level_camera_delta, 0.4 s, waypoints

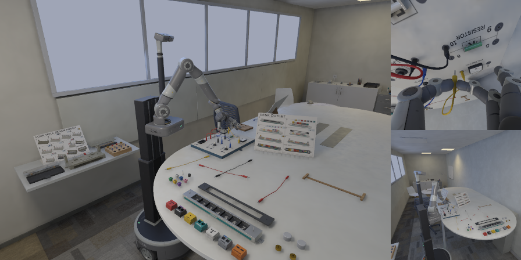R 257 691 1817, 39 81 -43, 89 -21 41, 4, tips 0 -16 159, 30 94 176, 0 11 161, -30 95 177. Base. Camera 798, -1 35 94, 100 2 0

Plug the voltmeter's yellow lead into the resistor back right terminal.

R499530500500500500496t500509494i500499500m500489494r500499500 B500500500
